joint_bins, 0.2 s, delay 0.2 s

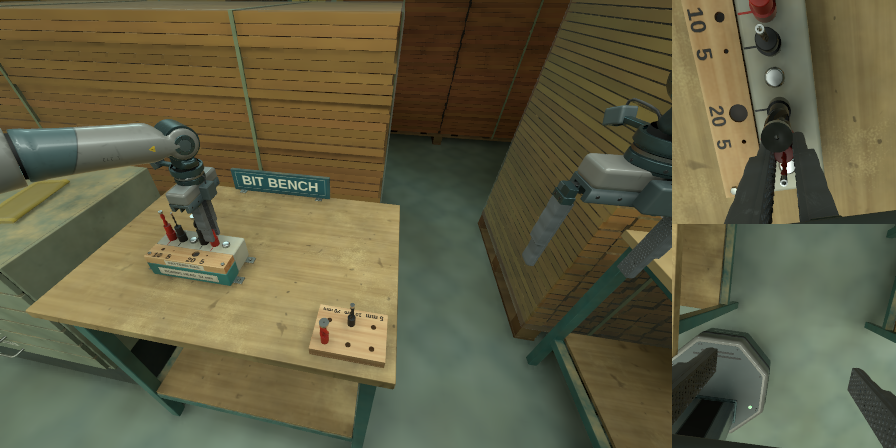R joints 105 57 -83 118 -73 103 -116, 499 -301 280, 0 0 -100, 0 -100 0, 128. L joints 104 57 -113 91 -83 79 -58, 626 438 108, 0 0 -100, 100 0 0, 16. Torso joints 716. Base. Camera 140 16 602, 76 14 -64, 18 -98 0

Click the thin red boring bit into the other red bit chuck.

128 128 128 128 128 128 128 255 128 128 128 128 128 128 128 65 128 128 128 128
